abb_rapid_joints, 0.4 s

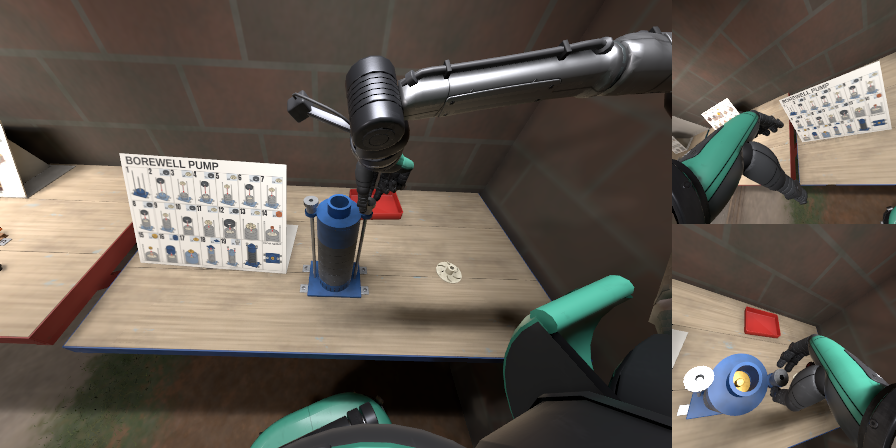R joints 135 54 -117 133 78 -98 121, 411 -208 1036, 0 2 -100, 66 -75 -2, 30, tips 15 24 125, 23 69 125, 6 70 125, -10 40 66, -22 39 59. L joints 92 62 -40 120 79 -109 47, 426 247 1210, 0 0 -100, -100 0 0, 96, tips 15 12 123, 21 -106 124, 4 -106 125, -13 -107 122, -28 -104 102. Torso joints 254. Base. Head -20 40. Camera 129 -29 1308, 64 -26 -72, -34 -94 4
T_ROB_R: MoveAbsJ [135.1,54.2,-117.3,132.7,78.4,-97.7,121.1], vmax, fine, tool0;
T_ROB_R: g_MoveTo 30.3;
T_ROB_R: Set_thumb [15.5,23.9,124.6];
T_ROB_R: Set_index [23.3,68.7,125.3];
T_ROB_R: Set_middle [5.9,69.7,124.9];
T_ROB_R: Set_ring [-9.9,40.2,65.8];
T_ROB_R: Set_little [-21.6,38.8,59.3];
T_ROB_L: MoveAbsJ [91.9,62.3,-39.6,119.7,79.4,-109.1,47.3], vmax, fine, tool0;
T_ROB_L: g_MoveTo 96.0;
T_ROB_L: Set_thumb [15.1,12.0,123.1];
T_ROB_L: Set_index [21.1,-105.7,124.2];
T_ROB_L: Set_middle [4.0,-106.2,125.3];
T_ROB_L: Set_ring [-12.5,-106.9,121.5];
T_ROB_L: Set_little [-28.1,-104.4,102.2];
Set_torso [254.1];
Set_base [0.0,0.0,0.0];
Set_head [-20.0,40.1];

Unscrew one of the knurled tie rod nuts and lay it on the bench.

T_ROB_R: MoveAbsJ [135.5,39.3,-121.8,118.2,98.4,-106.6,153.8], vmax, fine, tool0;
T_ROB_R: g_MoveTo 30.8;
T_ROB_R: Set_thumb [15.6,23.9,124.6];
T_ROB_R: Set_index [22.6,69.6,125.4];
T_ROB_R: Set_middle [5.9,69.8,125.0];
T_ROB_R: Set_ring [-10.1,40.4,66.0];
T_ROB_R: Set_little [-21.4,38.9,59.3];
T_ROB_L: MoveAbsJ [92.0,62.3,-39.6,119.8,79.5,-109.2,47.4], vmax, fine, tool0;
Set_base [0.1,0.0,0.0];
